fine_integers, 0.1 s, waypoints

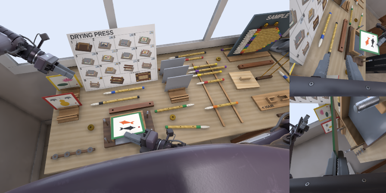R 282 21 904, 56 80 -23, -38 0 -93, 2. L 583 226 969, -30 -72 -62, -84 -11 53, 35. Base. Head -12 59. Camera 122 -13 1457, 50 -10 -86, -20 -98 0
28151,2138,90402,-16153,8075,-2150,177,58334,22637,96925,18443,-12902,2303,3452,0,0,0,-2022,10296

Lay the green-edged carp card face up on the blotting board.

27956,2099,89028,-16190,8259,-2223,25,60285,24663,95920,18507,-14334,3319,3452,3,42,-2,-1992,10268
